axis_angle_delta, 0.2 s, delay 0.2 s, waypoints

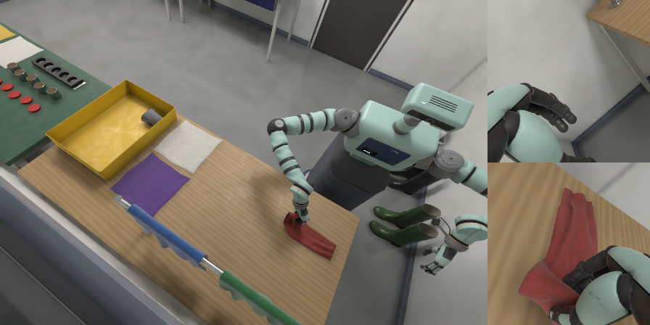R 517 -211 845, -12 -18 -98, 55 81 -22, 11, tips 12 29 104, 18 52 105, 3 53 106. L 493 269 972, 0 -1 -100, -100 0 0, 40, tips 13 -13 104, 18 -66 105, 3 -66 105. Base. Camera 968 -366 1832, -50 -17 -85, -46 88 10

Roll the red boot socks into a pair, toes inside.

right position: 0.5 0.7 0.1; rotation: -0.83 0.52 0.21 17.9; gripper: 0.9; thumb: 0.0 0.1 0.0; index: -0.1 0.0 0.0; middle: 0.0 0.0 0.0
left position: 0.0 0.0 0.0; gripper: 4.0; thumb: 0.0 0.1 0.0; index: 0.0 0.0 0.0; middle: 0.0 0.0 0.0
base: 0.0 0.0 0.0
